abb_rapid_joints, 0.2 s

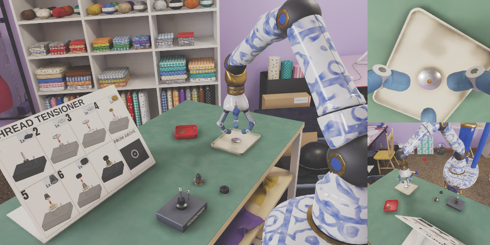R joints 47 35 4 92 -3 54 -29, 418 -348 53, -2 0 -100, 98 -22 -2, 43, tips 0 -30 133, 26 15 133, -26 15 132. Torso joints 504. Base. Camera 125 623 565, 42 -81 -42, -90 -43 -7
MoveAbsJ [46.8,35.0,4.1,92.0,-3.4,54.0,-28.9], vmax, fine, tool0;
g_MoveTo 43.5;
Set_thumb [0.0,-30.0,132.5];
Set_index [25.6,14.7,132.9];
Set_middle [-25.9,14.7,132.4];
Set_torso [503.9];
Set_base [0.0,0.0,0.0];

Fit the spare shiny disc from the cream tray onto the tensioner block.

MoveAbsJ [46.9,36.4,4.0,91.3,-3.5,53.3,-29.0], vmax, fine, tool0;
Set_index [25.7,14.7,132.8];
Set_middle [-26.0,14.7,132.4];
